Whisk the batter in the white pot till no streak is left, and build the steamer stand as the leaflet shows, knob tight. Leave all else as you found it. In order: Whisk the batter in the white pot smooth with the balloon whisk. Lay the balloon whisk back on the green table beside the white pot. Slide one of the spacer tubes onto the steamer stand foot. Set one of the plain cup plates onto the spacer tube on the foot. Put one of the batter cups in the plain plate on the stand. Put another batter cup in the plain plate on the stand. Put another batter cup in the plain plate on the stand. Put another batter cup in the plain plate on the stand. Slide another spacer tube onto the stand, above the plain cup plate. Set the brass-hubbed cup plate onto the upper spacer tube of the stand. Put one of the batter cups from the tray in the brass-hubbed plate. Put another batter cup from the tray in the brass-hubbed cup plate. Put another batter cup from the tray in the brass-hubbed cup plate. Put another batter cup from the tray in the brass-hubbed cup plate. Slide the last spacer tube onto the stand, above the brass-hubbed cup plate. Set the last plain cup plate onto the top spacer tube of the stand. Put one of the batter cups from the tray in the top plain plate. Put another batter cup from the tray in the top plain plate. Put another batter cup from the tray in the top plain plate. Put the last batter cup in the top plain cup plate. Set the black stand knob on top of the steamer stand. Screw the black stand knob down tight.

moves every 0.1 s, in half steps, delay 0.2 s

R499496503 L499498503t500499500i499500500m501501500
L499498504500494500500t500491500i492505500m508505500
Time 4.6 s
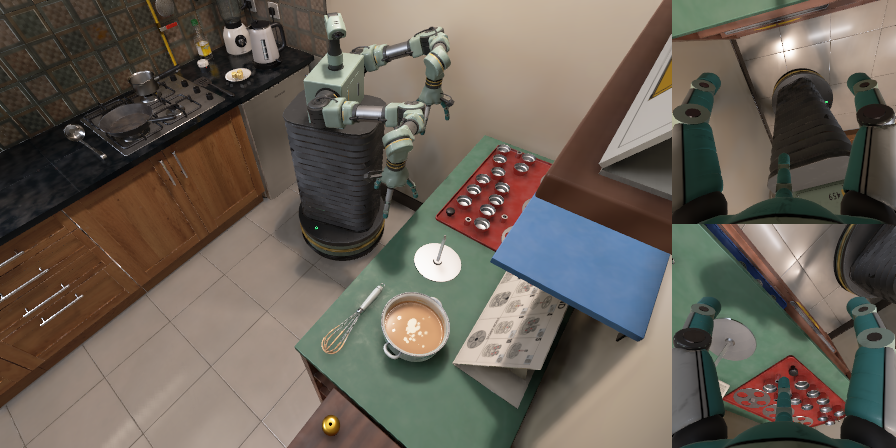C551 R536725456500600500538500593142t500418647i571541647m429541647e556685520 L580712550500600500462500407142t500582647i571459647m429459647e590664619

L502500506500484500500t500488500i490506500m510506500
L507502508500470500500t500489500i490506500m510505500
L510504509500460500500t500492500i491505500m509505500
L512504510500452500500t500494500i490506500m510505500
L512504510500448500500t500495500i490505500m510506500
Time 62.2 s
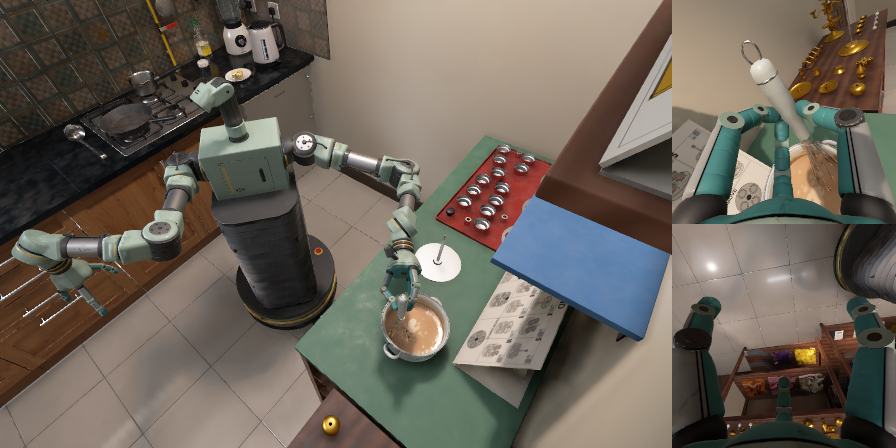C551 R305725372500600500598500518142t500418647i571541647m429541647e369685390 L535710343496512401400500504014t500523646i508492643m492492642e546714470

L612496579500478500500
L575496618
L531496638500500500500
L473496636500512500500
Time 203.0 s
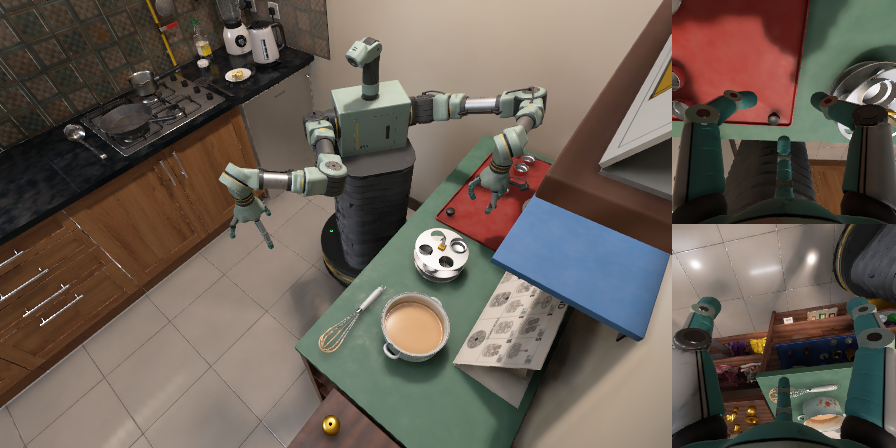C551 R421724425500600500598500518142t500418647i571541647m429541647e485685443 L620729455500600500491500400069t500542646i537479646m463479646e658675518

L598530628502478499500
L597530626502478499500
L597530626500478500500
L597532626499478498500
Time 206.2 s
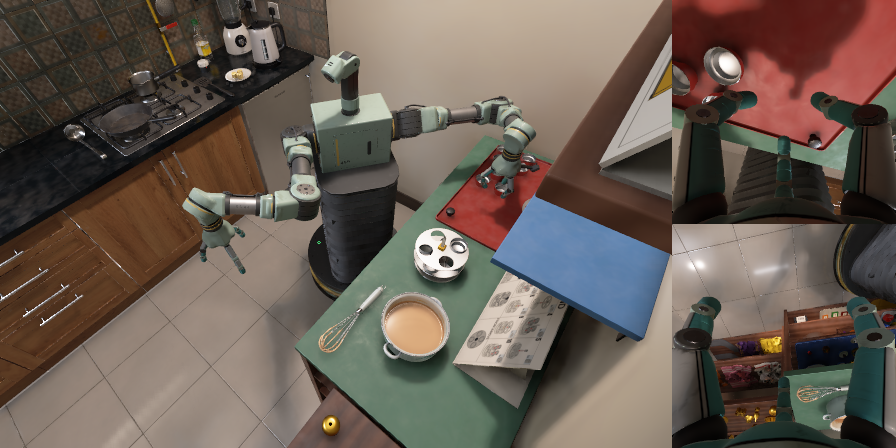C551 R400726403501600501599499517142t500418647i571541647m429541647e466684421 L637741479501600501520501402069t500542646i537479646m463479646e647704547

hold
hold
hold
hold
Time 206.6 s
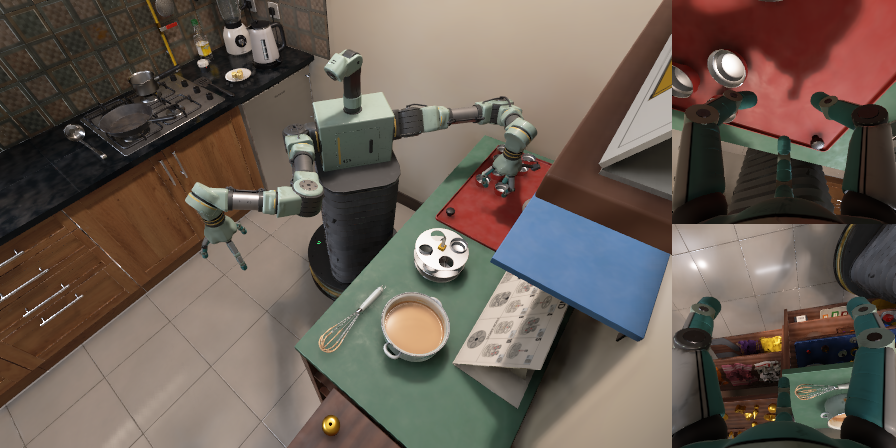C551 R402724405500600500598500517142t500418647i571541647m429541647e466685422 L639742481500600500520500402069t500542646i537479646m463479646e648703547

hold
hold
hold
hold
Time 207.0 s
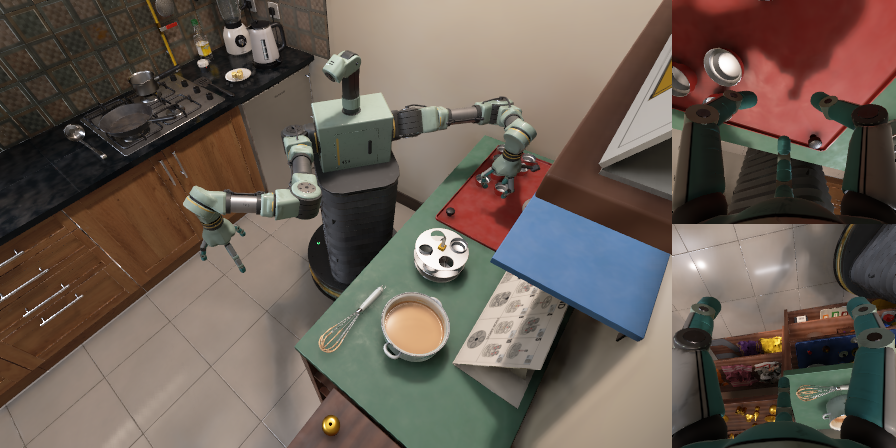C551 R401724404500600500599500517142t500418647i571541647m429541647e466685422 L639742480500600500520500402069t500542646i537479646m463479646e647703547

hold
hold
hold
L519506529
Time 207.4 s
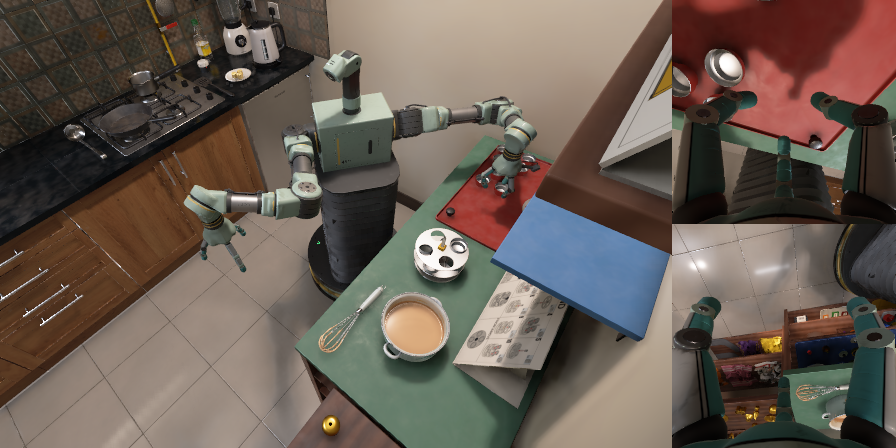C551 R402724404500600500599500517142t500418647i571541647m429541647e466685422 L639742480500600500520500402069t500542646i537479646m463479646e647703547

L541518553
L558526577e479528578
L568530586e475518584
L570530592e471506589
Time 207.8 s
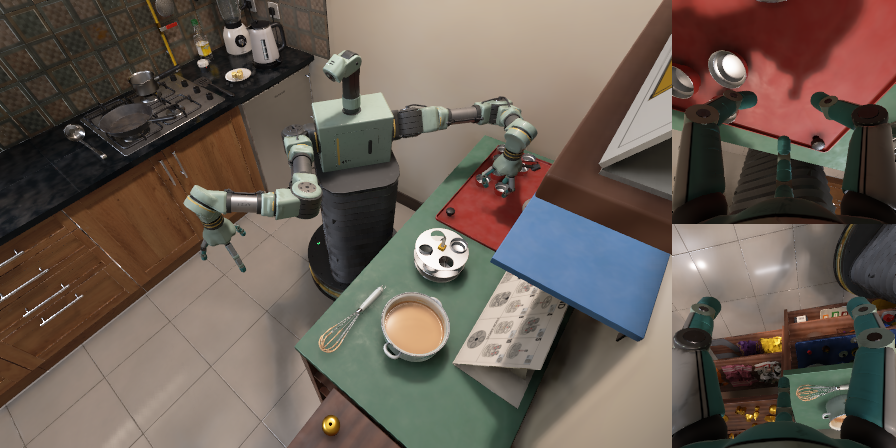C551 R402724404500600500599500517142t500418647i571541647m429541647e466685422 L642743484500600500520500402069t500542646i537479646m463479646e646706552

L568528586
L549520565
L530510540
hold
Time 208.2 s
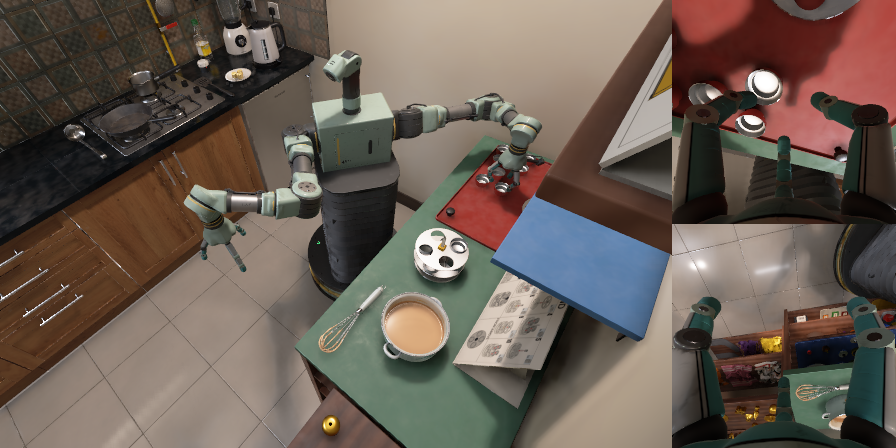C551 R402724404500600500599500517142t500418647i571541647m429541647e466685422 L652748496499600500520500402069t500542646i537479646m463479646e642708565

hold
hold
hold
L498526501500498500500
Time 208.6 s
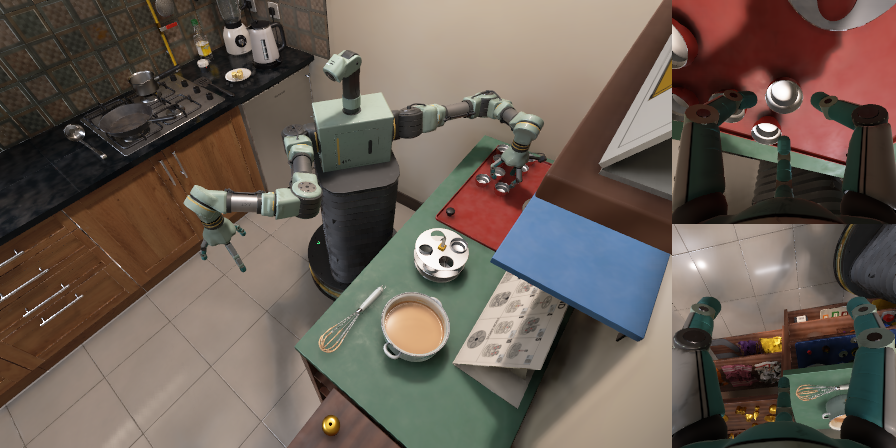C551 R402724404500600500599500517142t500418647i571541647m429541647e466685422 L655749500500600500520500402069t500542646i537479646m463479646e641708567

L498554501
L498572501
L498568501
L498548501
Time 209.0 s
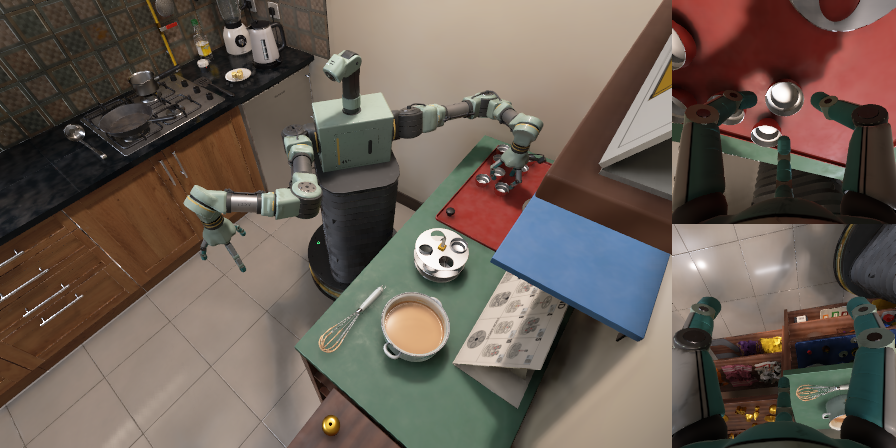C551 R402724404500600500599500517142t500418647i571541647m429541647e466685422 L655754500500600500520500402069t500542646i537479646m463479646e640709567

L498526501497500499500
hold
Lt500496500i496501500m503502500
Li496502500
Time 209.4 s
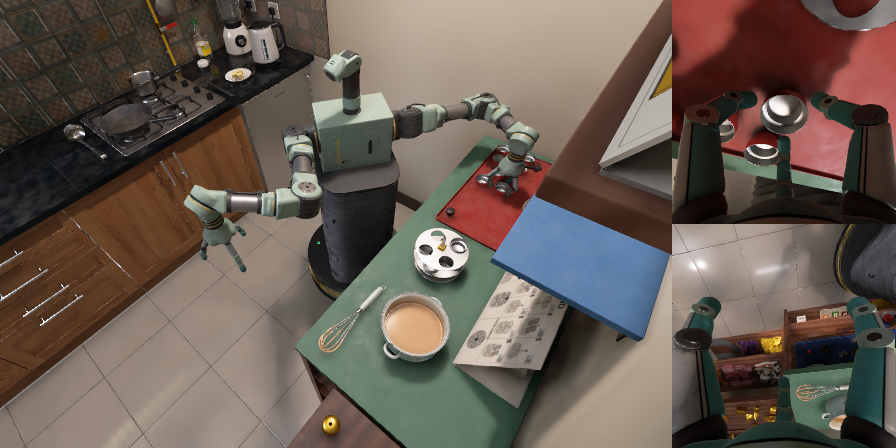C551 R402724404500600500599500517142t500418647i571541647m429541647e466685422 L655762499500600500521500402069t500542646i537479646m463479646e640711568

Lt500496500i496502500m504502500
Lt500496500i496502500m504502500
Lt500496500i496502500
Lt500496500i496502500m503502500
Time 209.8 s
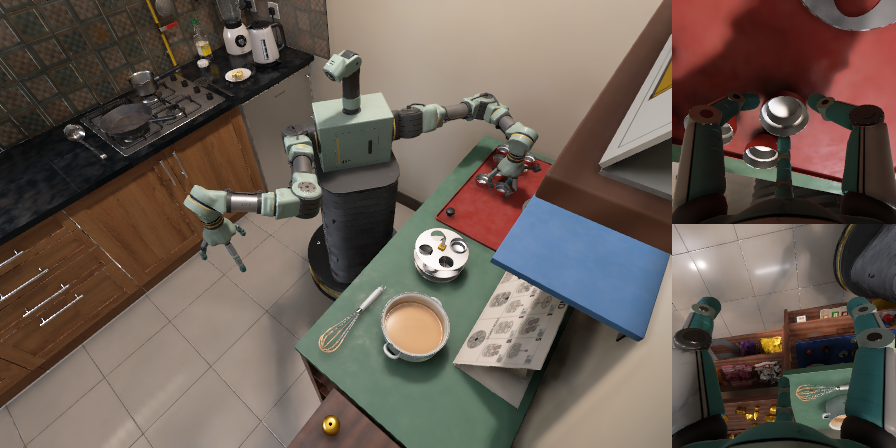C551 R402724404500600500599500517142t500418647i571541647m429541647e466685422 L655762499500600499521499402061t500538646i533481646m466481646e640711568

Lt500497499i495503499m505503499
Lt500489497i486508495m514508496
L498492501t500483494i478513491m522513491
L498474501t500485496i481511493m520511493
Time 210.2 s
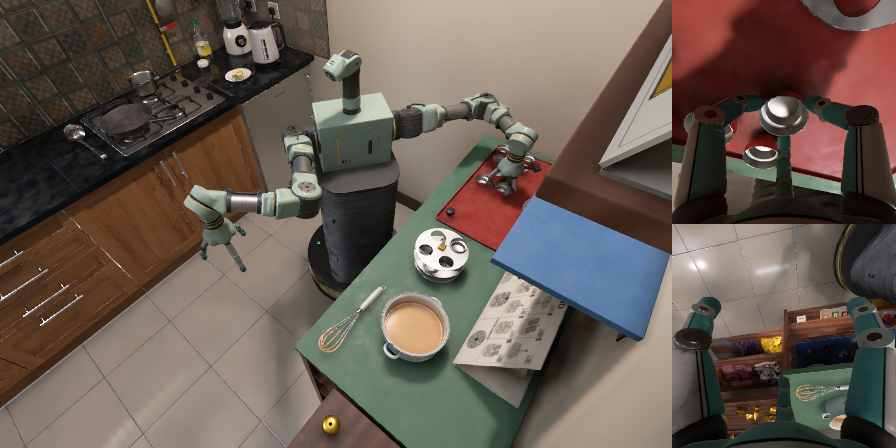C551 R402724404500600500599500517142t500418647i571541647m429541647e466685422 L655762499500600499521499402054t500535646i530482646m469482646e640711568

L496452501t500487496i483510494m517510494e505488492
L492424496t500488497i484509495m515508495e510480481
L481406490500504500500t500489497i486508495m514508495e513474478
L459406468500512500500t500490497i487508496m513507496e521468458
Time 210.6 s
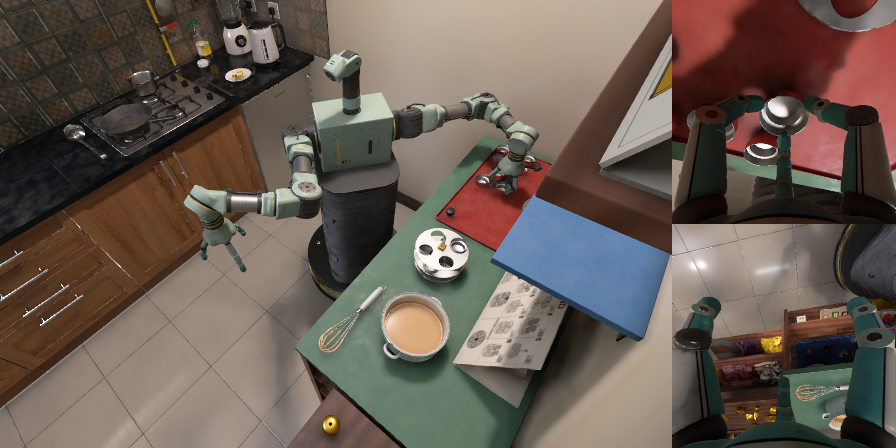C551 R402724404500600500599500517142t500418647i571541647m429541647e466685422 L655758499500600499521499402052t500534646i529483646m470483646e640710568

L431416444500520500500t500491497i487507496m512507496e528466437
L406430423502526499500i488507496e534466417
L393442411502530499500m511506497
L387448407502532499500
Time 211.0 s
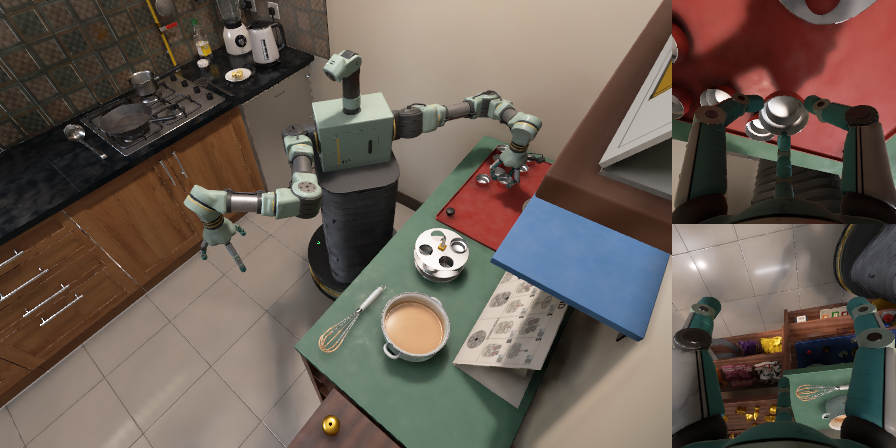C551 R402724404500600500599500517142t500418647i571541647m429541647e466685422 L649745494500600499515499401052t500534646i530483646m470483646e643705561

L385454406500532500500
L383456406500530500500
L383458406498530501500
L382458405498530501500
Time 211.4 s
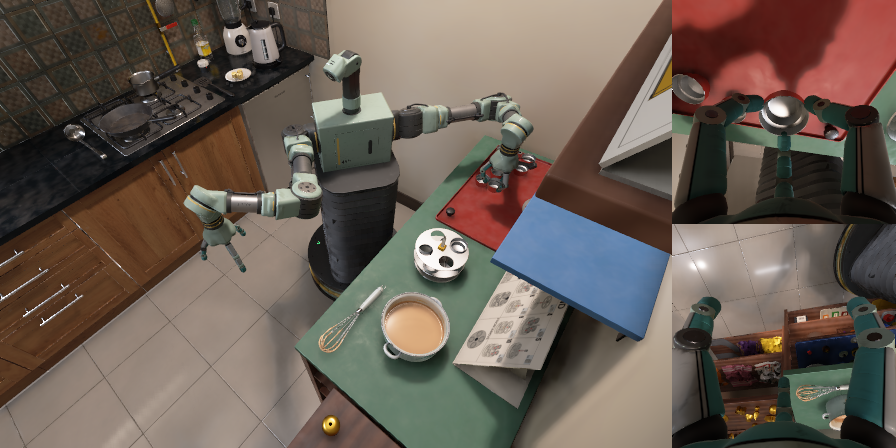C551 R402724404500600500599500517142t500418647i571541647m429541647e466685422 L633738480501600500499500400052t500534646i530483646m470483646e648699544

L382460405499530503500
L382460405501530502500e486438350
L382462405501530502500
L382462405500528500500
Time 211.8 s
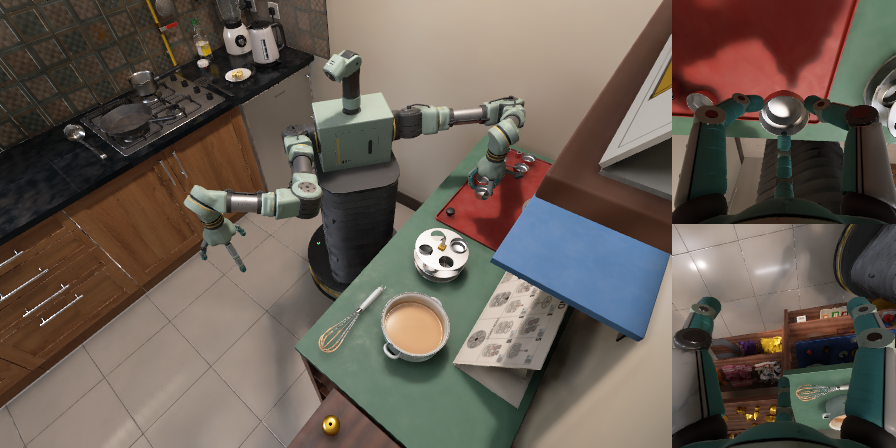C551 R402724404500600500599500517142t500418647i571541647m429541647e466685422 L616732466501600500483500401052t500534646i530483646m470483646e648690523

L382462405500528500500
L382462405498528501500
L382462403498530501500
L382464403498530501500
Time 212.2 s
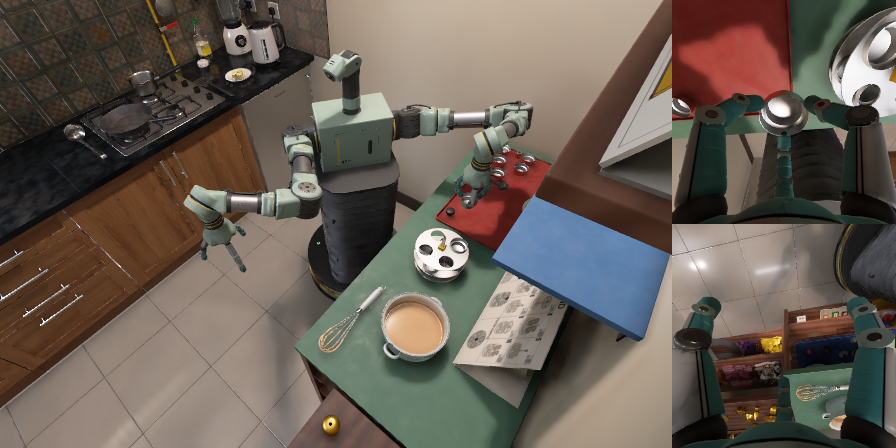C551 R402724404500600500599500517142t500418647i571541647m429541647e466685422 L599727451501600500469501405052t500534646i530483646m470483646e643682500

L385470408500528500500
L404504424500522500500
L429540445498516501500
L459570468498510501500
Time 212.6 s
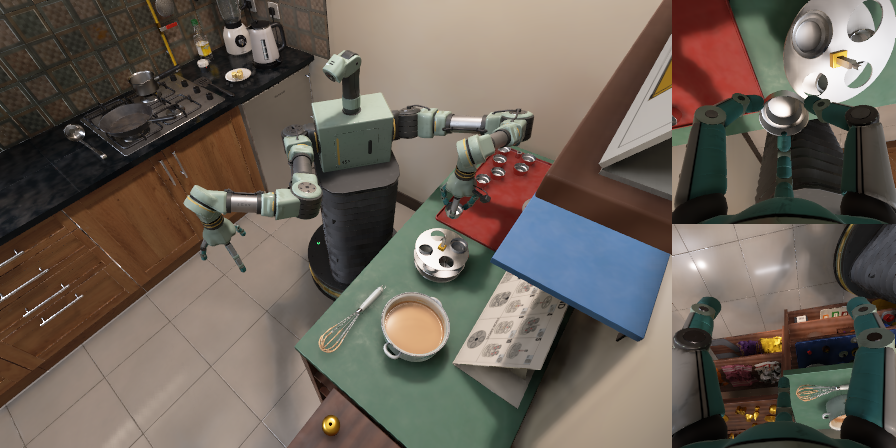C551 R401724404500600500599500517142t500418647i571541647m429541647e466685422 L582722437501600500455500411052t500534646i530483646m470483646e632676481

L479576484
L492558496
L498534501
hold
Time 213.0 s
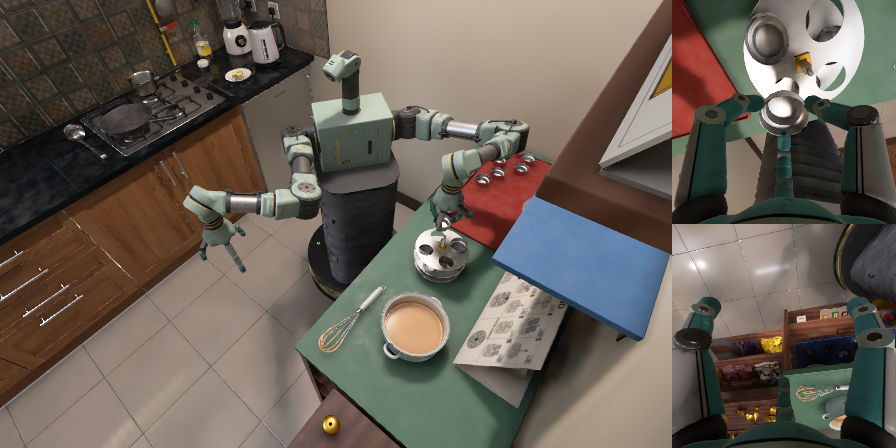C551 R401725404500600500599500517142t500418647i571541647m429541647e466685422 L575732431501600500450500413052t500534646i530483646m470483646e629682475

hold
hold
hold
hold
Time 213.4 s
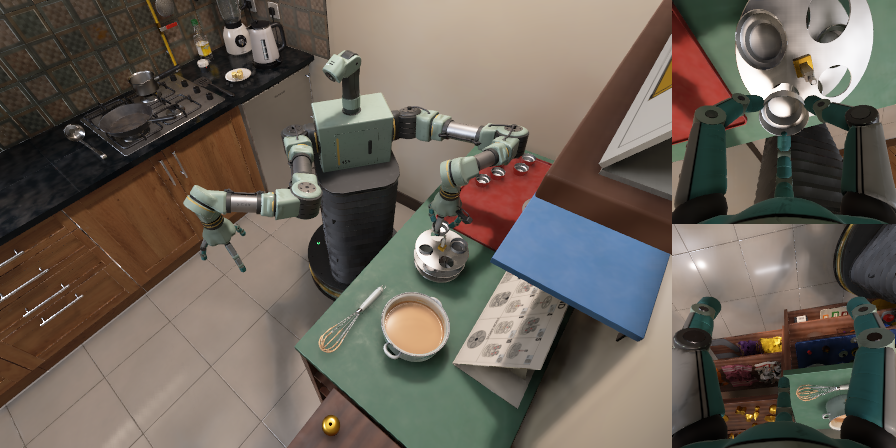C551 R401724404500600500599500517142t500418647i571541647m429541647e466685422 L575735431501600500450500413052t500534646i530483646m470483646e629683475

hold
hold
hold
L501498502
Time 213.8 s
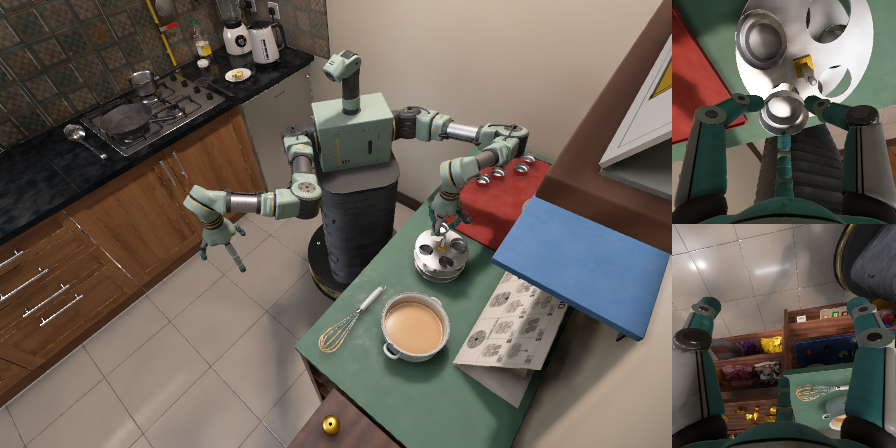C551 R401724404500600500599500517142t500418647i571541647m429541647e466685422 L575735431500600499450500413052t500534646i530483646m470483646e629683475

Lt500491498i488506496m512507496
hold
hold
L497506503
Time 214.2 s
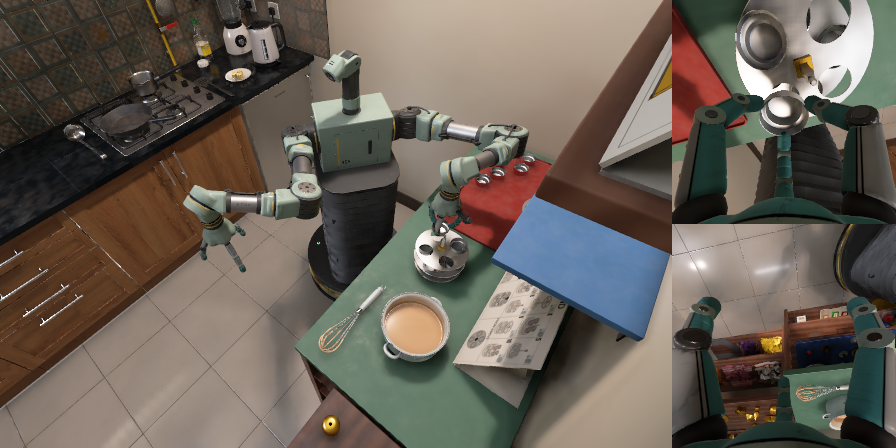C551 R401725404500600500599500517142t500418647i571541647m429541647e466685422 L575735431500600499450500413052t500534646i530483646m470483646e629683475

L495514504
L496524506
L496530506t500492498i489506497m511506497
L498532505
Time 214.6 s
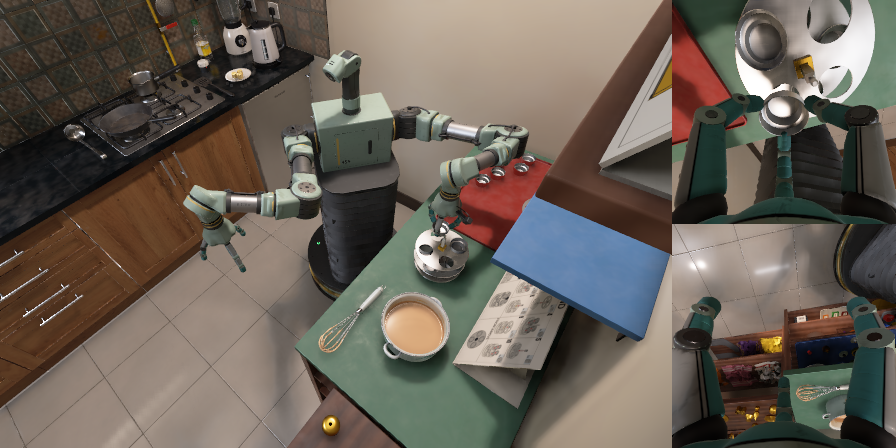C551 R401724404500600500599500517142t500418647i571541647m429541647e466685422 L575736431500600499450500413052t500534646i530483646m470483646e630685475

L499534503
L499532503i490506497
L499526503
L499518503
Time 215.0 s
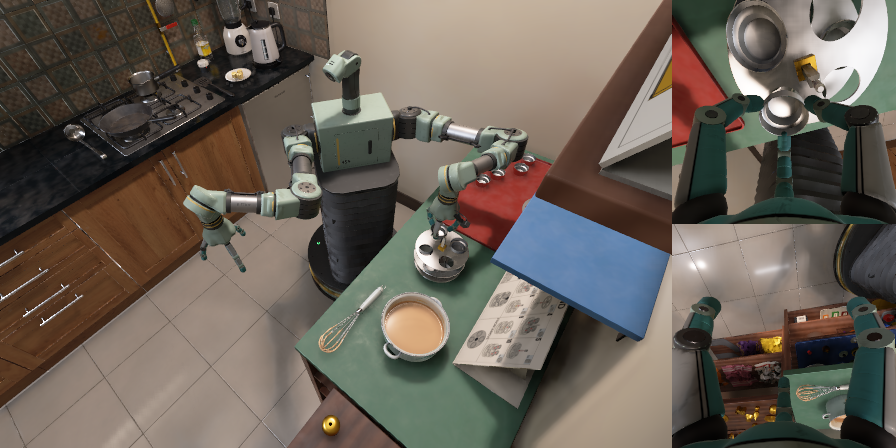C551 R401724404500600500599500517142t500418647i571541647m429541647e466685422 L575741431500600500450500413053t500534646i530483646m470483646e630688474

hold
hold
hold
hold
